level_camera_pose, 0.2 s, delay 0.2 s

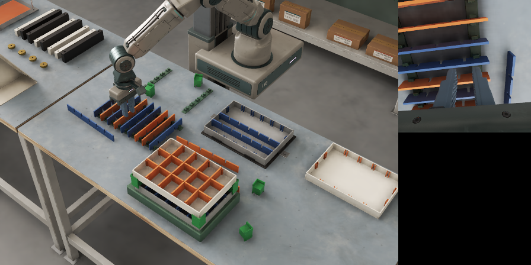R -249 1259 1403, 0 100 1, -65 0 -76, 20. Base. Camera 1345, 0 70 72, 100 0 0
R438815601500600501435500424020 B500500500

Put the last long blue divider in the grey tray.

R414815602499600501434500425020
